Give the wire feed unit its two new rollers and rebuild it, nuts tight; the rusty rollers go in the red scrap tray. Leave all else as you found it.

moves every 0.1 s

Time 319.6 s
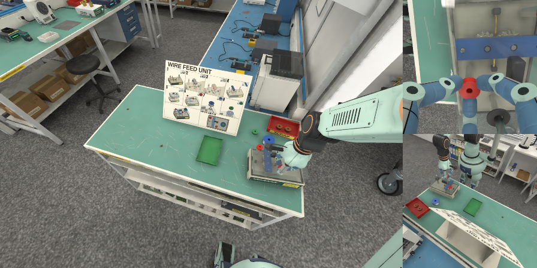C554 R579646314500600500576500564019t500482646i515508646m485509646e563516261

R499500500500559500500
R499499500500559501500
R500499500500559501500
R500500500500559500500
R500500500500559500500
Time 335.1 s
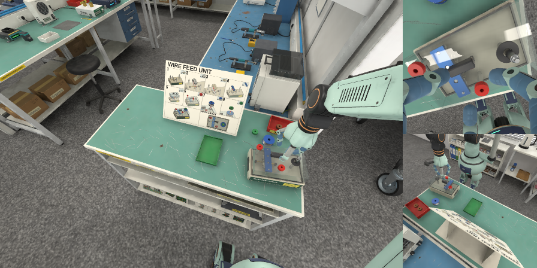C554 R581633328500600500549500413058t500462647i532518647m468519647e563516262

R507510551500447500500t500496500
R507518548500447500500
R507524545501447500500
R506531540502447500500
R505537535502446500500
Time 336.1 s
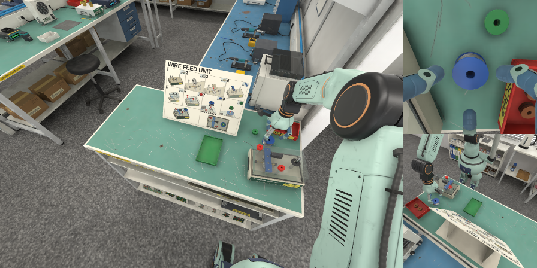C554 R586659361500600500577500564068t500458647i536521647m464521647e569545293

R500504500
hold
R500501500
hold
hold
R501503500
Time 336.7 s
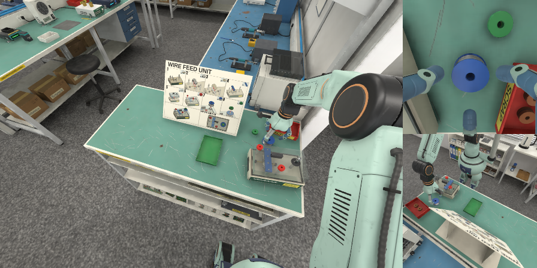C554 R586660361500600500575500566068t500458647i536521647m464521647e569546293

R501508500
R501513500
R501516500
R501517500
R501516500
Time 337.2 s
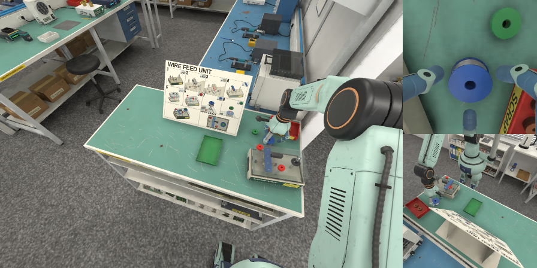C554 R586667361500600500575500566068t500458647i536521647m464521647e570550296

R500513500
R500509500
R500504500
R500501500
hold
Rt500505500i496497500m505497500
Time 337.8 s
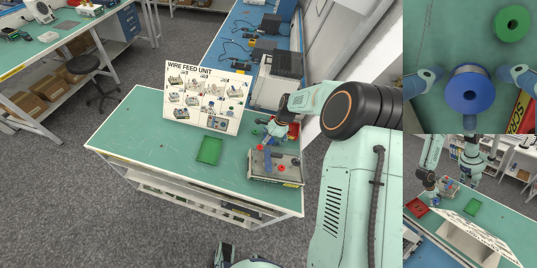C554 R586672361500600500575500566068t500458647i536521647m464521647e571552297

hold
Rt500505500i496497500
Rt500505500i495498500m505497500
Rt500505500i495498500m505497500
Rt500505500i495498500m505497500
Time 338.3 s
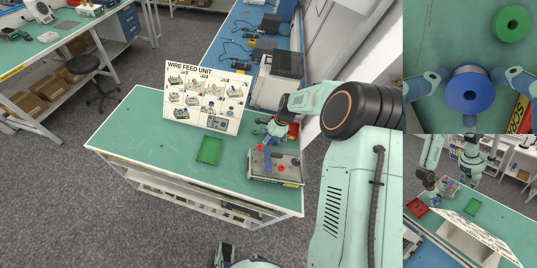C554 R586672361500600500575500566053t500466647i530518647m470517647e571552297

Rt500505500i496497500m505497500
Rt500505500i496497500m505497500
Rt500501500i496497500m505497500
Rt500501499i498499499m502499499
Rt500507498i492496497m508496497
Rt500512496i486492494m514492494
Rt500515495i483490493m517490492
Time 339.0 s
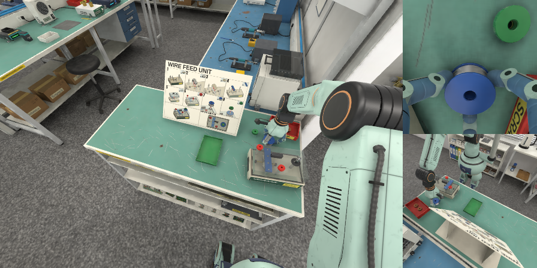C554 R586672361500600500575500566043t500470646i526515646m476514647e571552297

R500497500
R500494500
R500489500
R500487500
R500489500
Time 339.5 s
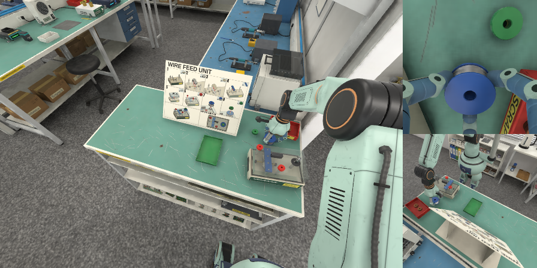C554 R586667361500600500575500566042t500471646i526515646m476514646e570550296

R500495500
R500498500
hold
hold
R500490499500491500500
R500479498500481500500
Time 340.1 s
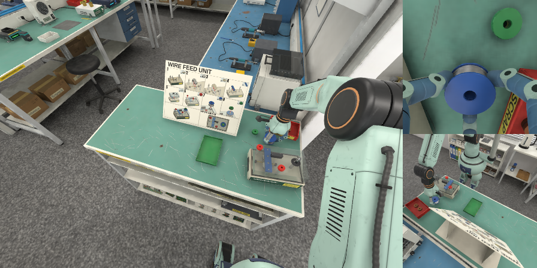C554 R586665361500600500571500570042t500471646i526515646m476514646e570548295

R502467493500467500500
R503460487500455500500
R505456479500451500500
R507455472500449499500
R509458465500448499500
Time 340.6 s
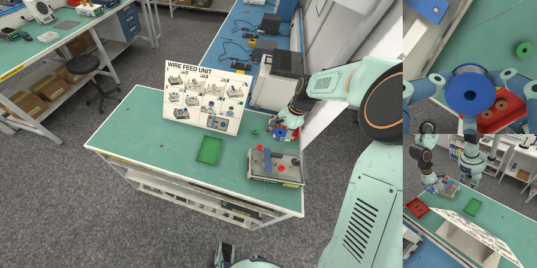C554 R588644352500600501498499600042t500471646i526515646m476514646e569532282

R511463460499449500500
R512470456499449500500
R512477454499449500500
R512486455499449499500
R511496460499452499500
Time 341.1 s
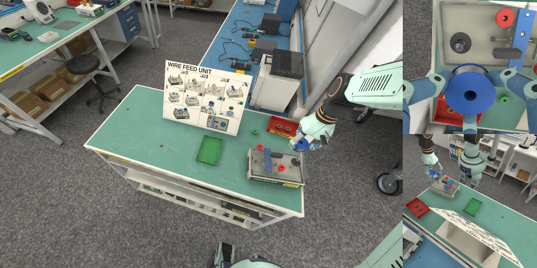C554 R594630329500600501416500554042t500471646i526515646m476514646e567517262

R507505474499464500500
R504509488499476500500
R501507496499488499500
R500503499
hold
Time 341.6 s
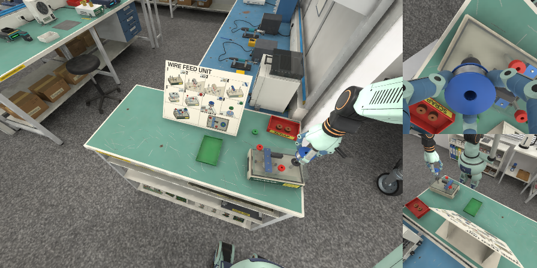C554 R596633321501600500402501517042t500471646i526515646m476514646e568516259

R500500500
hold
hold
hold
R500501500
R499502500
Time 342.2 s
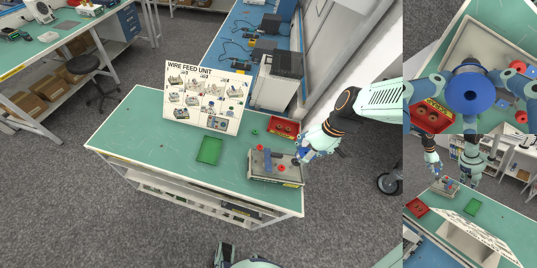C554 R596633321501600500402501518042t500471646i526515646m476514646e568516260

R499503500
R500503500
R500504500
R500504500
R500504500
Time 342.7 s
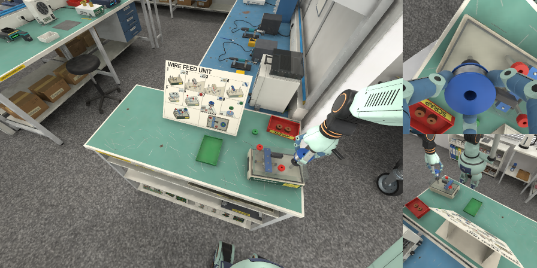C554 R596635321501600500402501518042t500471646i526515646m476514646e568517261

R500504500
R500504500
R500504500
R500504500i484489493m515490493
R500504500
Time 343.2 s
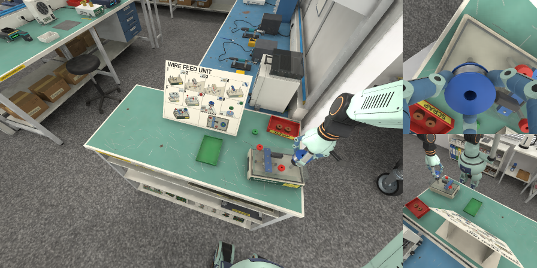C554 R596638321501600500402501518042t500471646i526515646m476514646e569518262

R500504500
R500504500
R500504500
R500504500
R500504500
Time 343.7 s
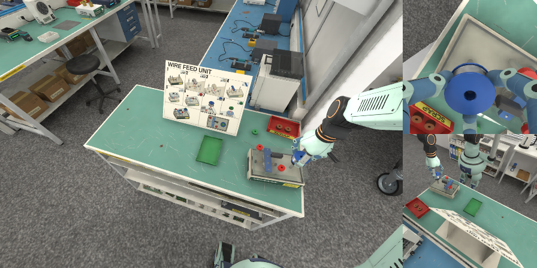C554 R596641321501600500402501518042t500471646i526515646m476514646e570518264

R500504500
R500504500
R500504500
R500504500
R500504499
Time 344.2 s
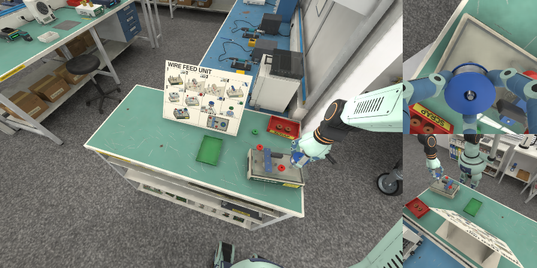C554 R596644321501600500402501518042t500471646i526515646m476514646e570520265

R500504499
R500503500
R500502500
hold
hold
Rt500507498i492495497m508495497
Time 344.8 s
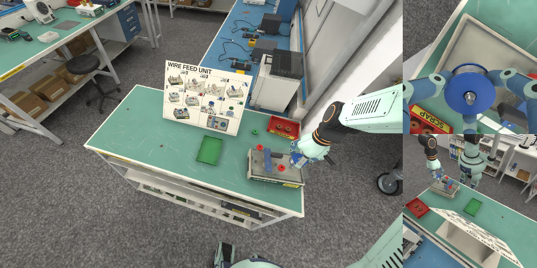C554 R596645321501600500402501518042t500471646i526515646m476514646e571520266

Rt500501500i500500501m501500500
Rt500498500i502501500m498501500
R500501500t500496500i504502500m497502500
R500501500t500490500i509505500m490506500
Rt500488500i510506500m488507500
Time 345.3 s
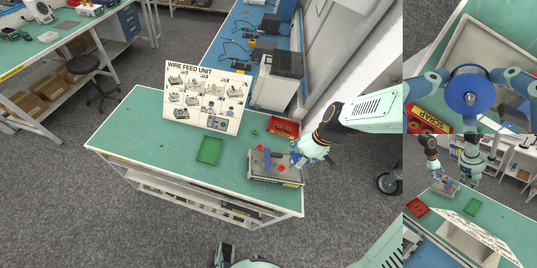C554 R596645321501600500402501518056t500463647i532518647m470517647e571520266

Rt500492500i507504500m491505500
Ri503502500m496502500
hold
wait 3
R500492500
R500483500
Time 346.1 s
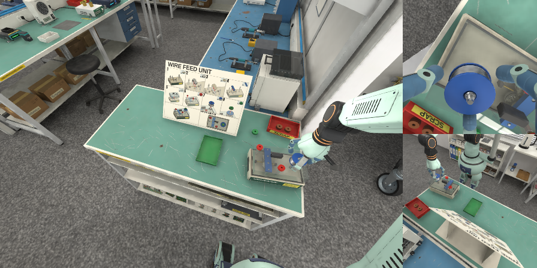C554 R596645321501600500402501518068t500458647i536521647m463521647e570520265

R499472502
R497466506500498501500t500506500i495497500m506497500
R491468519500495501500t500512500i490494500m511494500
R485477533500492500500t500512500i489494500m511494500
R481490542500490500500t500504499i495497499m505497499
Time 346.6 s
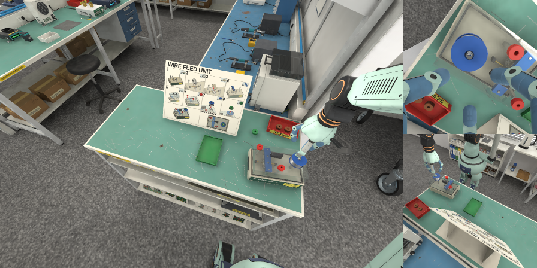C554 R593629330500600500401500511050t500468647i529517647m472516647e567517262

R480501545500488500500t500503500i497498500m503498500
R480510544500488500500t500504499i495497498m505497498
R480516544501488500500t500510497i489494496m511493496
R481521542501488500500t500502499i497498499m503498499
R482524540501487500500t500498501i502501501m497502501
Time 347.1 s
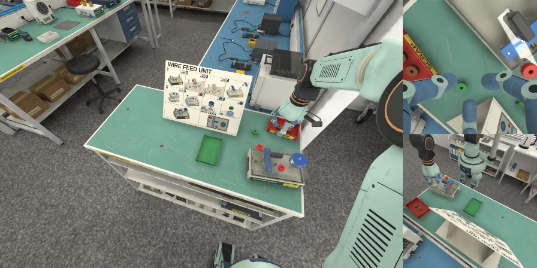C554 R582634354501600499401501488030t500476644i520511644m481511644e565529280

R483528538501487501500i505503503
R484532536501488501500i504502502
R486536533501488500500
R488538529501488500500
R491537521501488500500
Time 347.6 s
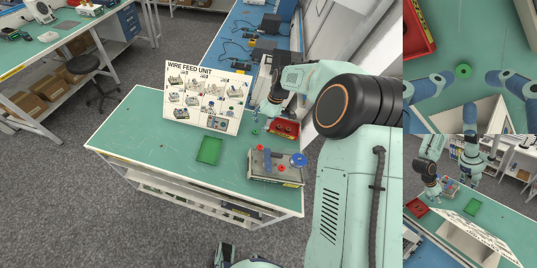C554 R574652372500600499406500465042t500471646i525514647m475514646e563548296

R494533513501489500500
R498523507501492500500
R500514502501495500500
R500507500
R500503500
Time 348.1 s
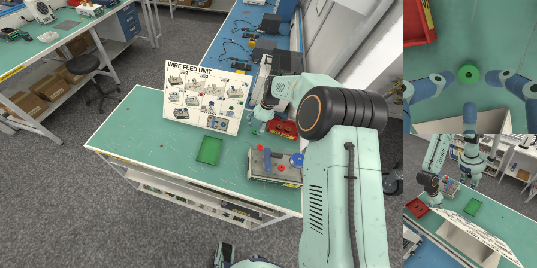C554 R572663376500600500412500453042t500471646i525514647m475514646e563557301

hold
R500501500
hold
R500500500
R500500500
R501503500
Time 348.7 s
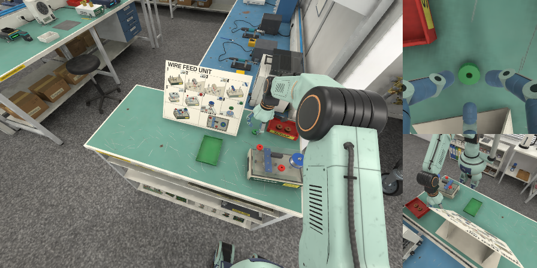C554 R572664376500600500412500453042t500471646i525514647m475514646e563557301

R501506500
R501510500
R500513500
R500513501
R500512501
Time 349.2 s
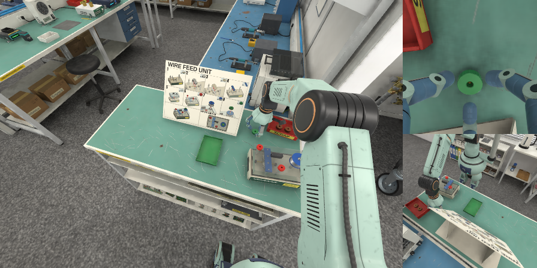C554 R572670376500600500412500453042t500471646i525514647m475514646e563560303

R500510500
R500507500
R500503500
hold
Rt500505500i495498500m503498501
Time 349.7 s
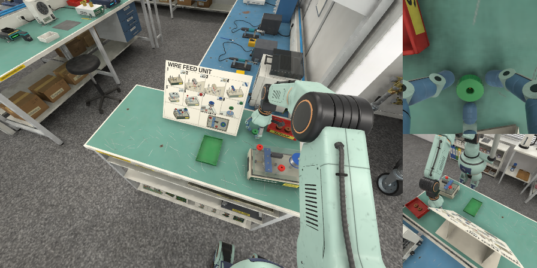C554 R572672376500600500412500453042t500471646i525514647m475514646e563562304

hold
Rt500505500i495497500m504498500
Rt500505500i495497500m505497500
Rt500505500i496497500m505497500
Rt500505500i495497500m505497500
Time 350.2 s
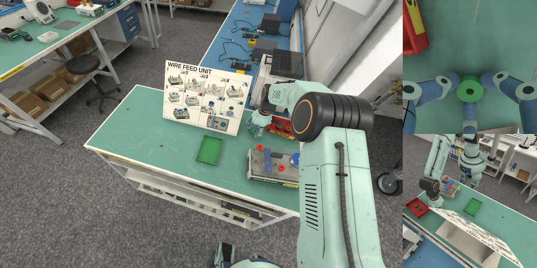C554 R572672376500600500412500453029t500478647i519511647m480512647e563562304

Rt500502499i496498498m503498498
Rt500507497i490494495m510495495
R500501500t500512494i484491491m515491491
Rt500513494i483490491m517491492
Ri484491491m516491492
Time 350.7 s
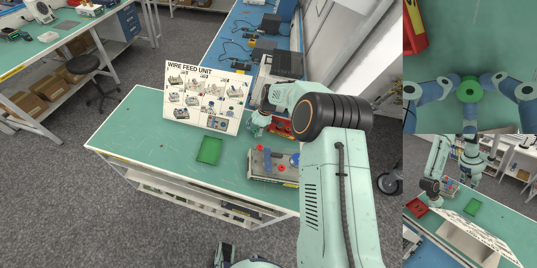C554 R572672376500600500412500453026t500480646i518510646m481511646e563562304

R500497500
R500494500
R500490500
R500488500
R500491500
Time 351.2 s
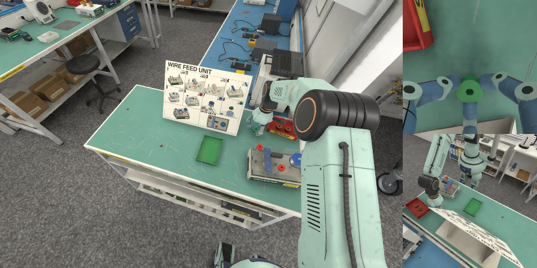C554 R572668376500600500412500453026t500479646i518510646m481511646e563560303

R500496500
R500498500
hold
hold
R501491499500499500500
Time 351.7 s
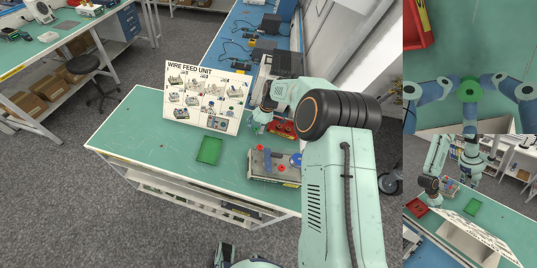C554 R572667376500600500412500453026t500479646i518510646m481511646e563559302

R502481496500497500500m514490493
R505471488500495500500
R509465479500493500500
R513463471500492500500
R517465465500492500500
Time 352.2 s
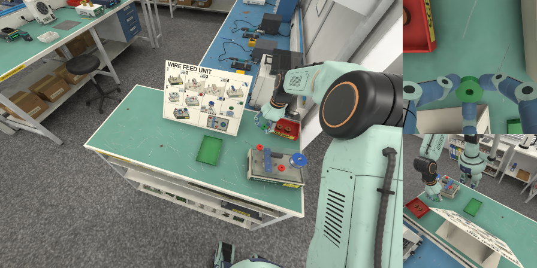C554 R577650366500600501418501443026t500479646i517510646m481510646e564544293

R519468460499492500500
R519471457499492500500
R520474455499492500500
R521477455499492500500
R522480454499492500500
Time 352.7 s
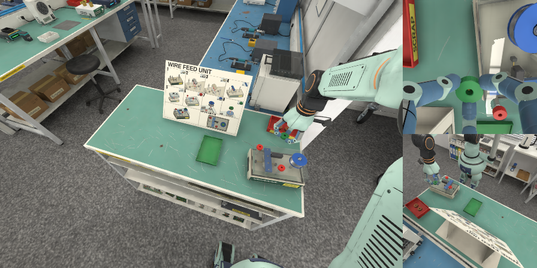C554 R588635342500600501427501431026t500479646i517510646m481510646e567525274

R521483454499492500500
R520488456499492499500
R518494462499492499500i485491492m516491492
R513500473499494500500
R507504485499497500500
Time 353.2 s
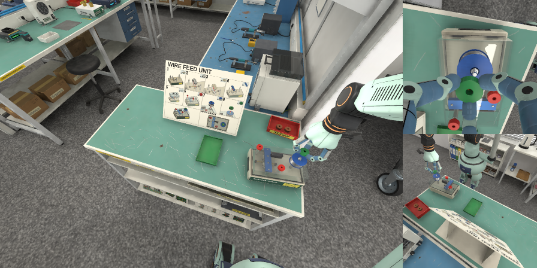C554 R596631322500600501437501422026t500479646i517510646m481511646e568516259

R503505494
R501503499499499500500
hold
R500501500
hold
hold
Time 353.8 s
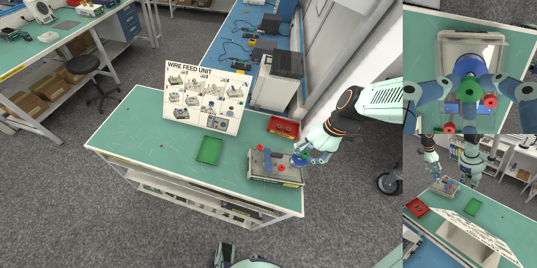C554 R597632321500600500438500422026t500479646i517510646m481511646e568516259

hold
R500501499
R499502499
R499503500
R500504500
R500504500
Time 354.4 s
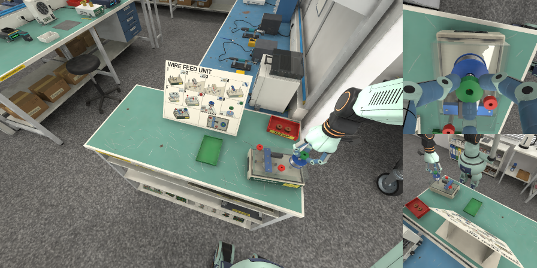C554 R597634321500600500438500422026t500479646i517510646m481511646e568516260

R500504500
R500504500
R500504500
R500504500
R500504500
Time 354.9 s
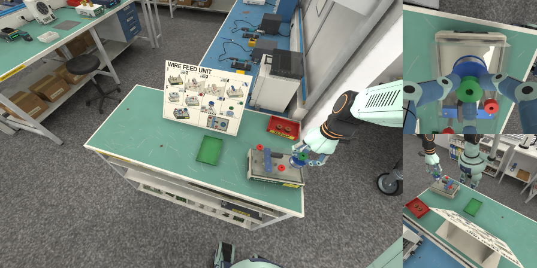C554 R597636321500600500438500422026t500479646i517510646m481511646e569517261

R500504500
R500504500
hold
hold
R501501499500525500500
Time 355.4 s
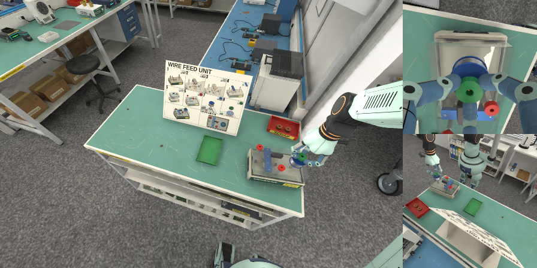C554 R597637321500600500434500425026t500480646i517510646m481511646e569517262

R500501499500550500500
R500501499500559500500
R500501499500559500500t500513494i485492493
R500501499500560500500
R500501499500559501500
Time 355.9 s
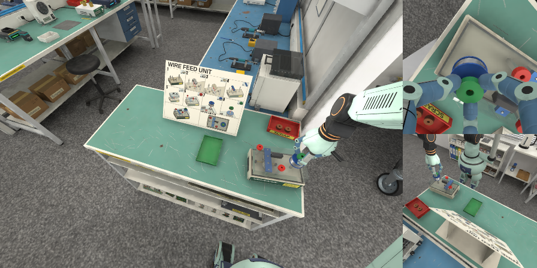C554 R596637321501600501403500526026t500480646i518510646m481512646e569517261

R499501499500558501500
R499501500499558501500
R499501500499558501500t500512495m515488492
R499501500500558500500
R499501500500559500500
